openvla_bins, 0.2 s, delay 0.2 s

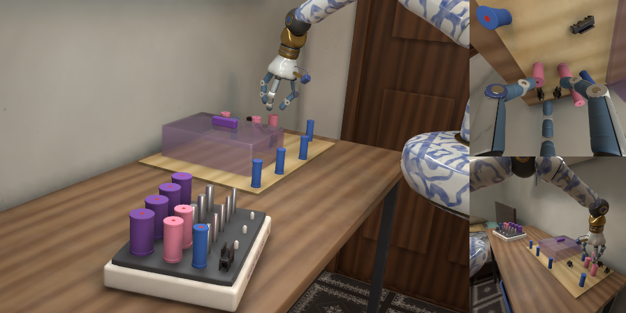R 113 -158 1573, -25 87 42, -95 -15 -26, 45, tips 0 -31 147, 27 15 146, -26 15 146. Base. Camera 445, 6 -95 -31

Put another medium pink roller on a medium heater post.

128 129 129 128 128 128 82 128 128 128 128 128 128 128 128 128 128 128 128
